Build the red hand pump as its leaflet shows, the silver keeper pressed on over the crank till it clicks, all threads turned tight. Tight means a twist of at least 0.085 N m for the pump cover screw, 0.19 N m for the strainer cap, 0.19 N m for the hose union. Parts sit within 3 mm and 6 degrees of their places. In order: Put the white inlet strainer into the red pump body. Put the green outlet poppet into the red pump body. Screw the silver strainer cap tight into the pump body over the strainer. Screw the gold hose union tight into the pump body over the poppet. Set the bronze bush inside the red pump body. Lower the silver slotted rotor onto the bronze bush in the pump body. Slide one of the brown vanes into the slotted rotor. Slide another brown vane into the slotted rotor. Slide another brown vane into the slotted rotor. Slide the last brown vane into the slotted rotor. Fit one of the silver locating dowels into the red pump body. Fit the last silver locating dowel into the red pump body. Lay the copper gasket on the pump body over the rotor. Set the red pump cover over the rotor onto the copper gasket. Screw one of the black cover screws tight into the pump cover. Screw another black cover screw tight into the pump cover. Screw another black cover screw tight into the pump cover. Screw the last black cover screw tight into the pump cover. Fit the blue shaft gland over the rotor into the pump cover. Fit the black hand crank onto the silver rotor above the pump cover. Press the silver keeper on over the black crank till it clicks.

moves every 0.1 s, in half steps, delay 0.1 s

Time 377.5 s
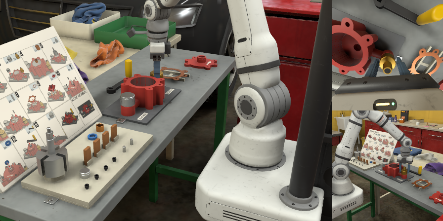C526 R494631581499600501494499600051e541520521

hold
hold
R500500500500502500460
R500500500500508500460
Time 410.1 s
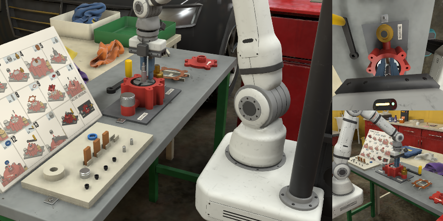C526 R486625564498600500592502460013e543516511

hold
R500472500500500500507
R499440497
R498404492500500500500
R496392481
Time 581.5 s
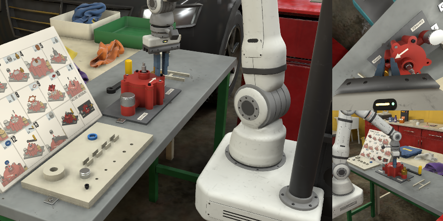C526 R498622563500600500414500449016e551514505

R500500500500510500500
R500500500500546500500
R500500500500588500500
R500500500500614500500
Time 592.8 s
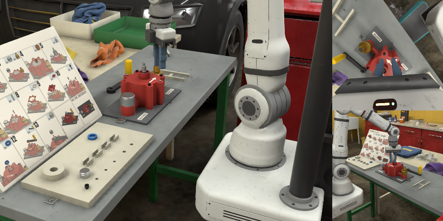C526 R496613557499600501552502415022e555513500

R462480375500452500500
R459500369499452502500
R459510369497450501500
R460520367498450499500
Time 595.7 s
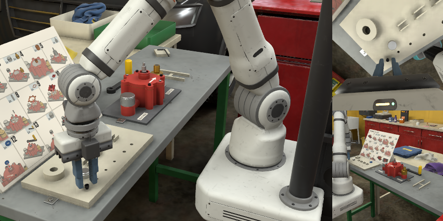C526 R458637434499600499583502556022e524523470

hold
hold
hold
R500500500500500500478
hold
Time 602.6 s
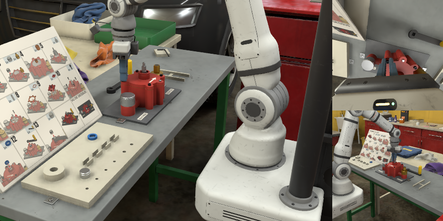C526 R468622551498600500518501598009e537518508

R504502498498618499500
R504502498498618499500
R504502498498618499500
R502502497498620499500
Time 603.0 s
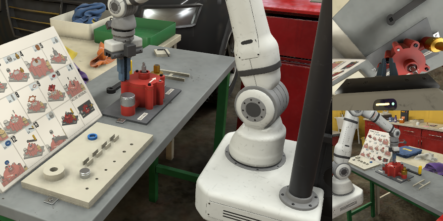C526 R469622552498600501584502554009e537517508

R502502497497620501500
R502502497497620501500
R502502497497618501500
R502502497498618499500
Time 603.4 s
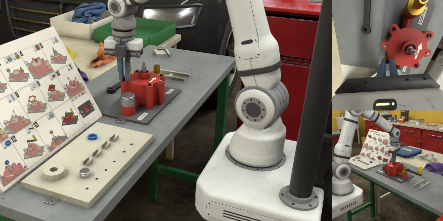C526 R469622552498600501597502474009e537517508

R502502497498618499500
R500502496500620500500
R499502497499620502500
R499502497499618502500
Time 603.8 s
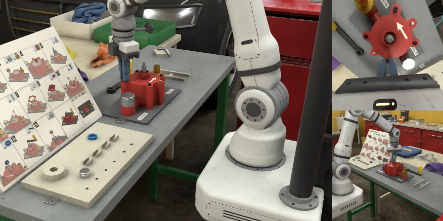C526 R469622552499600502547502412008e537517508

R499502497497618501500
R501502498498612499500
R500502500500574500500
R500500500500530500500
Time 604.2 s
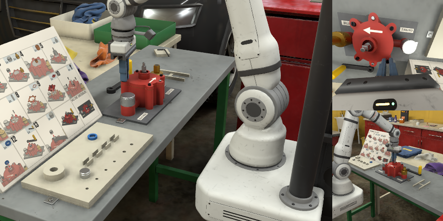C526 R469622551499600501471500404008e537518508

hold
hold
R500500500500454500510
R500500500500408500508
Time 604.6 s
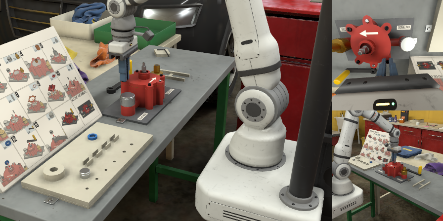C526 R469622551499600501467500406008e537518508

R500500500500382500500
R500500500500380500500
R500500500500380500500
R500498500500380500500
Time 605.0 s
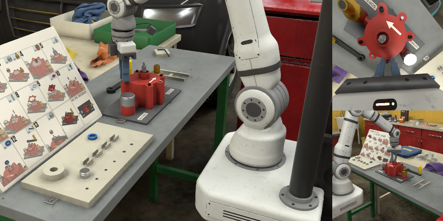C526 R469622551499600501545501411016e537518508

R500498500500380500500
R500498500502380501500
R500500500500380500500
R501500498500378500500
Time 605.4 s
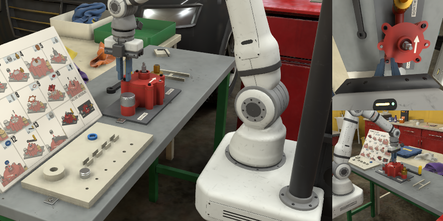C526 R469622551498600501596502473016e537517508

R500500500500380500500
R500498500500380500500
R500498500500380500500
R500500500500380500500
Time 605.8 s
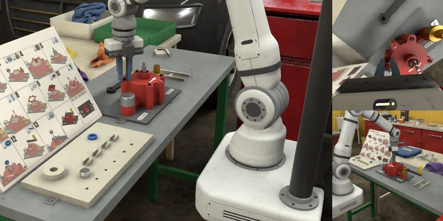C526 R469622551498600500584502554016e537517508

R500500500500380500500
R500498500500380500500
R500498500502380501500
R500500500502380501500
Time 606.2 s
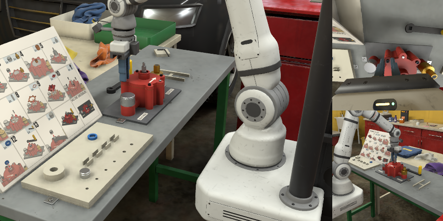C526 R469622551499600499516501599016e537518508

R501500498502380501500
R500500500501380498500
R500498500501380498500
R500498500500380500500
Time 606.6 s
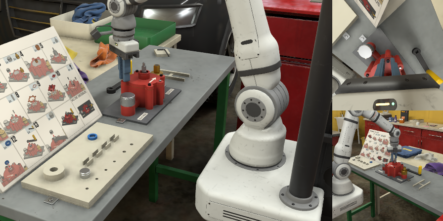C526 R469622551499600499438500578016e537518508

R500498500500380500500
R502498501500380500500
R500500500500380500500
R500500500500380500500
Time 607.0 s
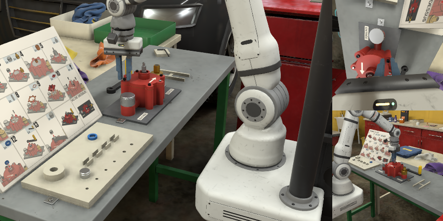C526 R469621551500600500400500506016e537518508

R500500500502380501500
R500498500502386501500
R500498500500426500500
R500500500500470500500
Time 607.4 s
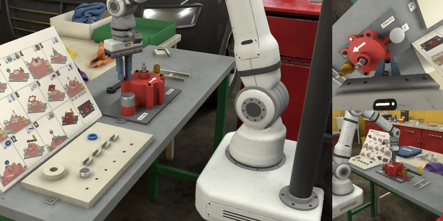C526 R469621551500600501426500433016e537517508

hold
R502500501500500500500
hold
hold
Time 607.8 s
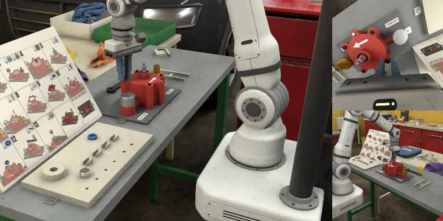C526 R469621551500600501430500428016e537517508

R500500500500502500484
R500500500500510500500
R500500500500546500500
R500500500500588500500
R500498500500614500500
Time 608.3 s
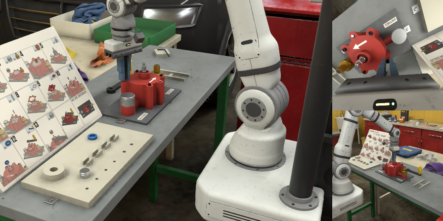C526 R469622551500600501422500437010e537518508

R502498501500620500500
R502500501500620500500
R502500501500620500500
R502500501500620500500
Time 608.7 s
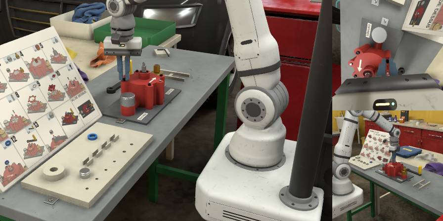C526 R469622551499600500401499513009e537518508

R502500501500620500500
R502500501500620500500
R502500501498620499500
R503500499498620499500
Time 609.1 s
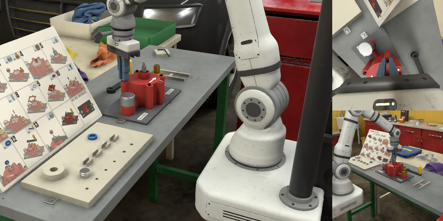C526 R469622551499600500443499582009e537518508

R503500499498620499500
R503500499500620500500
R503500499500620500500
R503500499498620499500
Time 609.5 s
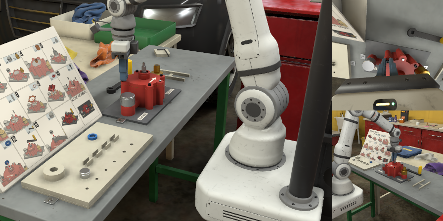C526 R469622551498600500523501597009e537517508

R503500499498620499500
R503500499498620499500
R501500498500620500500
R501500498500620500500
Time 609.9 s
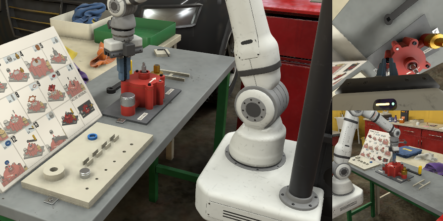C526 R469622552498600500588501548009e537517508

R501500498500620500500
R501500498499620502500
R501500498499620502500
R501500498499620502500
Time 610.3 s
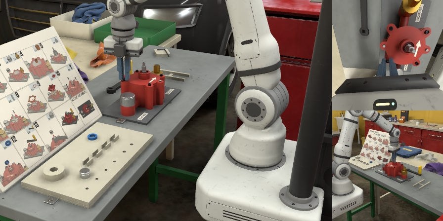C526 R469622552499600501594502467009e537517508

R498500499500620500500
R498500499500620500500
R498500499499620502500
R498500499499620502500
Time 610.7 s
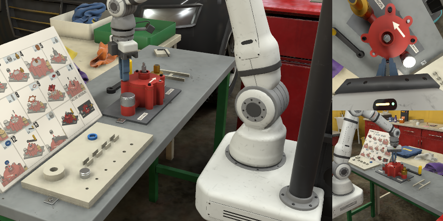C526 R469622552500600501538501408009e537518508

R497500501499612502500
R499500502500574500500
hold
hold
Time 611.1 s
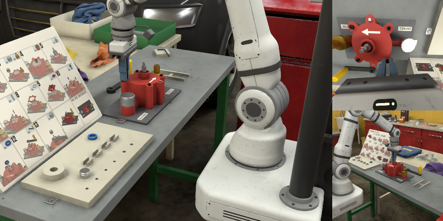C526 R469622551500600500468500405009e537518508

hold
R499500502502454501510
R499500502502406501507
R499500502500380500500
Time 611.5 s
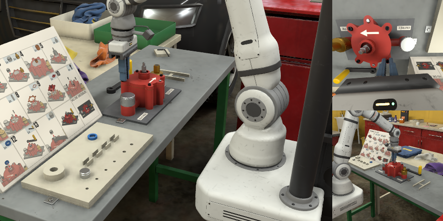C526 R469622551499600500474500403009e537518508

R499500502500380500500
R500500500500380500500
R500498500500380500500
R500498500500380500500
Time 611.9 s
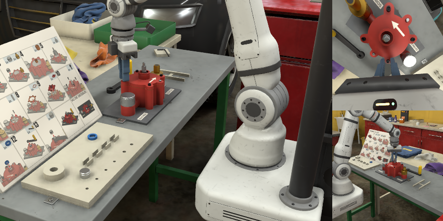C526 R469622552499600501554501416016e537518508

R500500500500380500500
R500500500500380500500
R500500500500380500500
R500500500500380500500
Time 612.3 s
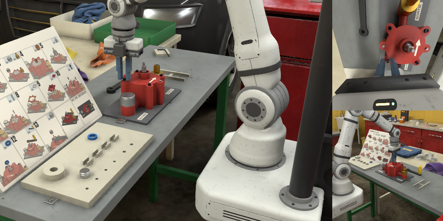C526 R469622552498600500599502484016e537517508

R500500500500380500500
R500498500500380500500
R500500500500380500500
R501500498500380500500
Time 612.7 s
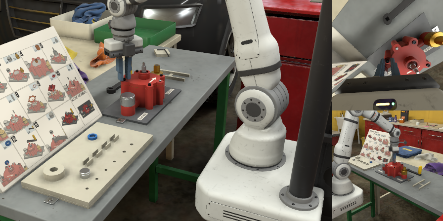C526 R469622552498600500578501563016e537518508

R501500498502380501500
R500498500502380501500
R500498500500380500500
R500500500501380498500
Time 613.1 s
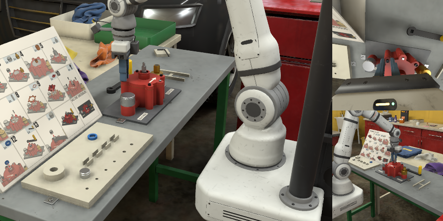C526 R469622551498600500506500600016e537517508

R500500500500380500500
R500500500500380500500
R500500500500380500500
R500500500502378501500
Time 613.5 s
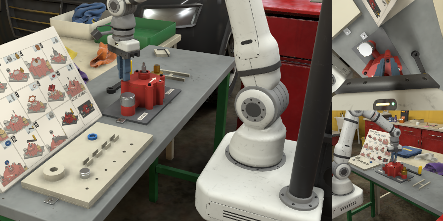C526 R469621551499600499430500571016e537518508

R500500500502380501500
R502500501500380500500
R500500500500380500500
R500500500500380500500
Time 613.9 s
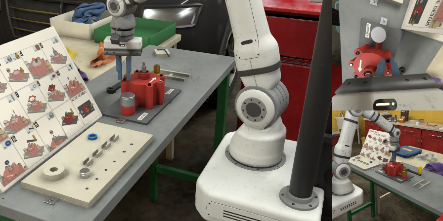C526 R469622551499600500400499495016e537518508

R500498500500388500500
R500498500500426500500
hold
hold
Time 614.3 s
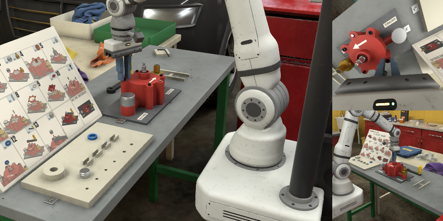C526 R469621552500600500428500430016e537518508

R500500500500500500500
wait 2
R500500500500502500484
R500500500500510500500
R500500500500546500500
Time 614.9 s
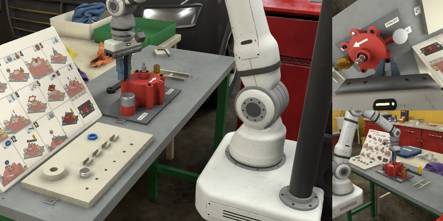C526 R469622552500600500430500429016e537518508

R500500500500588500500
R500500500500614500500
R500500500500620500500
R500500500500620500500
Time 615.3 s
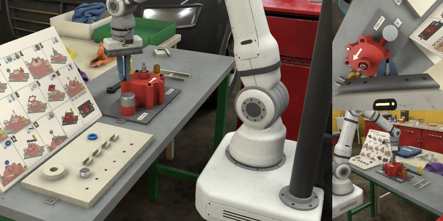C526 R469622552499600500404499472008e537518508

R500500500500620500500
R500500500500620500500
R500500500500620500500
R500500500500620500500
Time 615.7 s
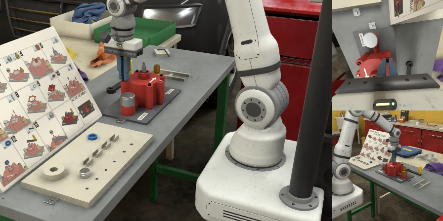C526 R469622551499600500415499552008e537518508

R500500500500620500500
R500500500500620500500
R500500500500620500500
R500500500500620500500
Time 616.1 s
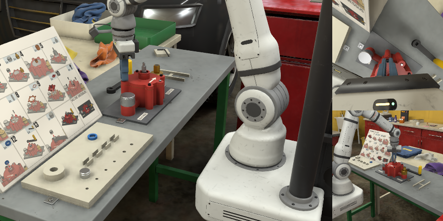C526 R469622551499600500482500598008e537518508

R500500500500620500500
R500500500499620502500
R499500502499620502500
R499500502500620500500
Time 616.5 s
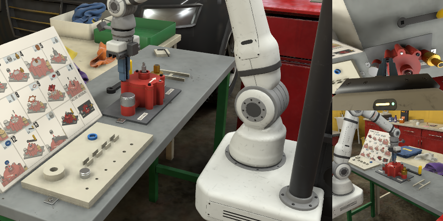C526 R469622551499600500561501579008e537517508

R499500502500620500500
R499500502500620500500
R499500502499620502500
R501500503499620502500
